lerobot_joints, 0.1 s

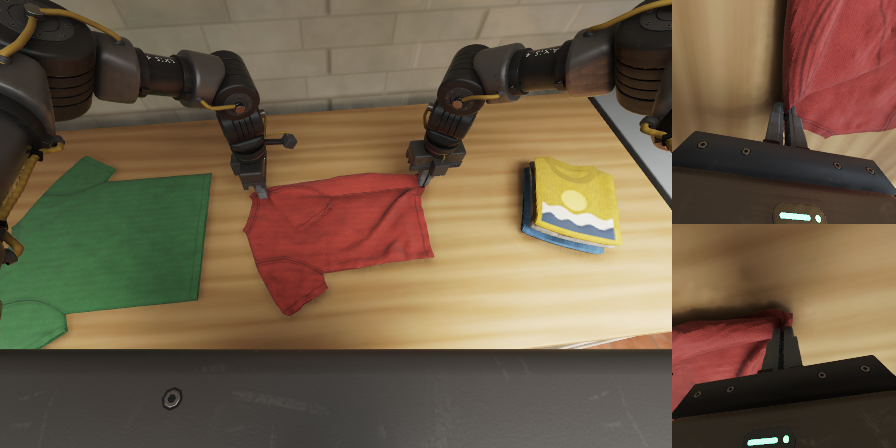R joints 92 19 -127 80 -53 5 -33, 588 -212 35, 5 1 -100, 11 -99 0, 3. L joints 90 14 -125 77 -57 12 -109, 560 176 25, -7 -1 -100, -99 -10 7, 5. Torso joints 768. Base. Head 0 60. Camera 117 0 646, 50 0 -87, 0 -100 0
{"right_j1.pos": 92.3, "right_j2.pos": 18.7, "right_j3.pos": -126.8, "right_j4.pos": 80.1, "right_j5.pos": -52.7, "right_j6.pos": 5.4, "right_j7.pos": -32.7, "right_grip.pos": 3, "left_j1.pos": 90.0, "left_j2.pos": 13.9, "left_j3.pos": -125.1, "left_j4.pos": 76.9, "left_j5.pos": -56.9, "left_j6.pos": 11.6, "left_j7.pos": -108.9, "left_grip.pos": 4, "t1.pos": 767.7, "forward.pos": 0.0, "left.pos": 0.0, "turn_left.pos": 0.0, "pan.pos": 0.0, "tilt.pos": 60.3}

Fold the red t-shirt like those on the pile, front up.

{"right_j1.pos": 93.3, "right_j2.pos": 18.4, "right_j3.pos": -126.5, "right_j4.pos": 79.7, "right_j5.pos": -53.4, "right_j6.pos": 6.1, "right_j7.pos": -32.9, "right_grip.pos": 3, "left_j1.pos": 90.1, "left_j2.pos": 13.9, "left_j3.pos": -125.1, "left_j4.pos": 77.0, "left_j5.pos": -56.9, "left_j6.pos": 11.4, "left_j7.pos": -108.9, "left_grip.pos": 4, "t1.pos": 767.7, "forward.pos": 0.0, "left.pos": 0.0, "turn_left.pos": 0.0, "pan.pos": -0.2, "tilt.pos": 60.2}
